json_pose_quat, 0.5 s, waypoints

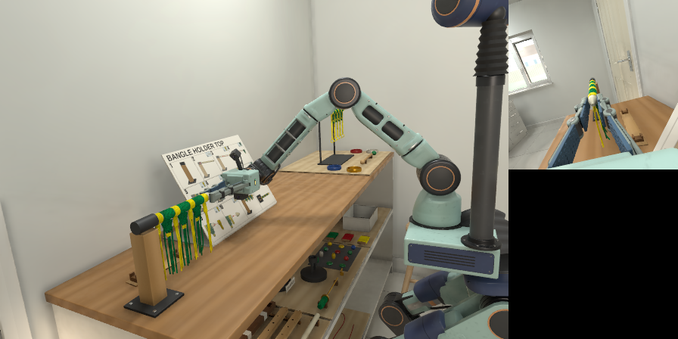R 535 435 168, 0 100 0, 100 0 0, 19. Base. Camera -22 1160 423, 49 -85 -21, -87 -49 -8
{"arm": {"position": [0.535, 0.435, 0.168], "rotation": [0.500, -0.501, -0.499, -0.501], "gripper": 0.019}, "base": [0.000, 0.000, 0.000]}

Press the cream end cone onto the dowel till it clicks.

{"arm": {"position": [0.534, 0.432, 0.170], "rotation": [0.501, -0.500, -0.500, -0.500], "gripper": 0.000}, "base": [0.000, 0.000, 0.001]}
